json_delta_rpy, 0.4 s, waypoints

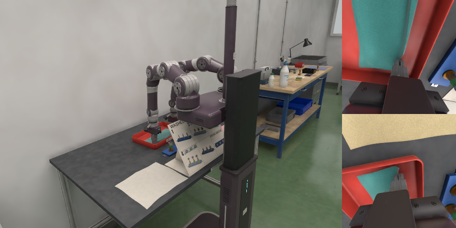R 452 -121 25, 0 -1 -100, -100 -9 0, 2. L 428 112 27, 0 0 -100, -100 -9 0, 2. Base. Camera -696 1060 761, 67 -66 -34, -72 -70 -4

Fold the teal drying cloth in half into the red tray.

{"right": {"position": {"x": -5.9, "y": -0.1, "z": 0.1}, "grip": 0.24}, "left": {"position": {"x": -5.1, "y": -0.1, "z": -0.3}, "grip": 0.24}}
